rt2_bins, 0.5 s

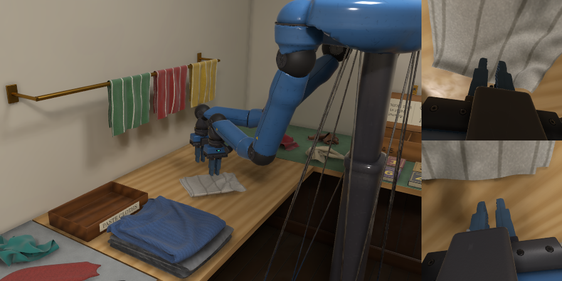R 613 -87 73, 3 4 -100, 56 83 5, 16. L 480 2 74, 3 4 -100, -56 -83 -5, 16. Base. Camera -337 1344 769, 50 -80 -33, -84 -54 2

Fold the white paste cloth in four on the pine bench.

0 128 128 128 128 128 128 211 128 128 128 128 128 128 212 133 183 128
